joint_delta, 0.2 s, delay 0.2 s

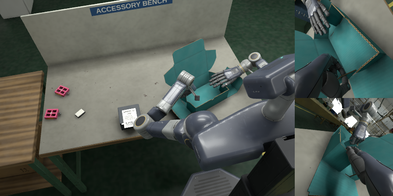R joints 37 54 -64 50 108 -87 -102, 524 -138 20, 3 41 -91, -19 90 40, 27, tips 46 106 74, 26 143 97, 4 153 102, -17 145 97, -40 123 85. L joints 39 58 -80 99 50 -80 -22, 491 121 57, 17 39 -91, -39 87 30, 0, tips 21 -38 105, 19 -52 106, 7 -45 63, -10 -42 56, -22 -41 51. Torso joints 545. Base. Camera -312 444 1172, 60 -8 -79, -22 -97 -6

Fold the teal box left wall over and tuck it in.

R505491494506485513486506t506494507m500500500r500500500l500500500 L514479454528447507546500t499481488i504518487m500500500r500500500l500500500 T498 B500500500
